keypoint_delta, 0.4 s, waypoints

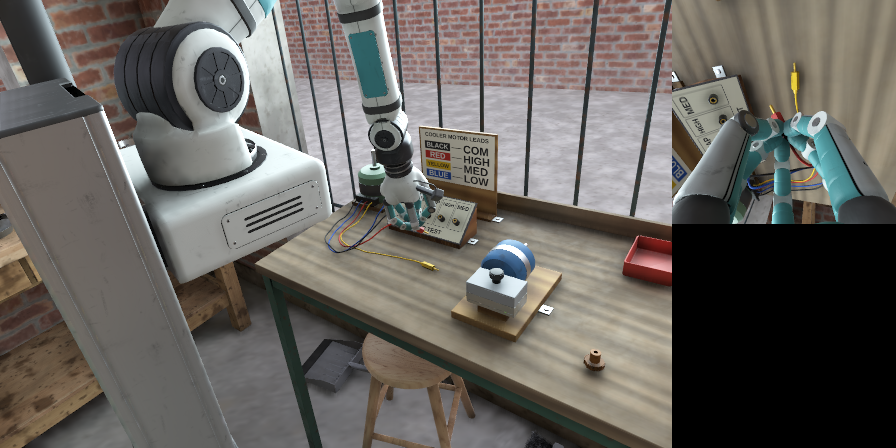R 98 544 957, 15 97 18, -95 10 28, 9, tips 0 -12 144, 11 -4 143, 8 9 144, -9 9 144, -10 -3 143. Base. Camera 663, -7 48 88, 99 15 0

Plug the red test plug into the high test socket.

R569495513416490560432477543t500502500i497501499m496497498r505497498l503500498 B500500500
